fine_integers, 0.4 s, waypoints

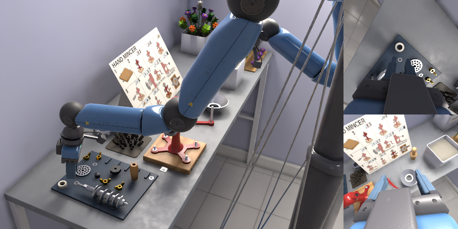R 413 -160 281, 73 0 -68, 0 -100 0, 78. L 490 500 61, 9 10 -99, 74 -67 0, 26. Base. Camera -384 931 901, 58 -59 -55, -71 -71 1
41337,-15966,28141,-28751,-30,-12567,7770,48975,49993,6067,-28121,-12544,-1978,2568,0,0,0

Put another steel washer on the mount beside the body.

41337,-15964,28147,-28751,-29,-12565,7770,49010,49995,1972,-28122,-12546,-1967,2568,-4,4,0
